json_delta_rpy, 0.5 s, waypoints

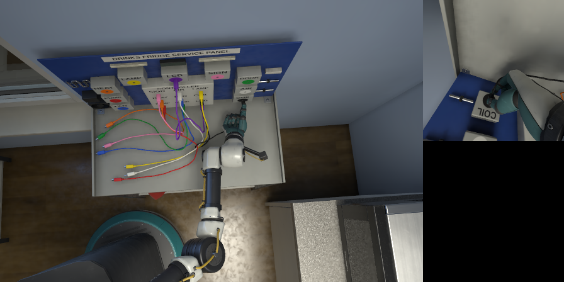R 468 -706 83, 86 -51 -2, 5 13 -99, 0, tips 15 36 124, 16 56 125, 7 45 63, -11 42 56, -22 42 51. Base. Camera 185 -498 1270, 17 -5 -98, -30 -95 0

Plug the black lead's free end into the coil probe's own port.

{"arm": {"position": {"x": 8.6, "y": -1.6, "z": 2.5}, "rotation": {"roll": 0.4, "pitch": 0.9, "yaw": 0.5}, "thumb": {"thumb_x": 6.0, "thumb_y": 40.9, "thumb_z": -23.4}, "index": {"index_x": 8.6, "index_y": -38.8, "index_z": -25.3}, "middle": {"middle_x": 0.0, "middle_y": 0.0, "middle_z": -0.1}, "ring": {"ring_x": 0.7, "ring_y": -0.4, "ring_z": 0.2}, "little": {"little_x": 0.6, "little_y": -0.4, "little_z": 0.8}}}
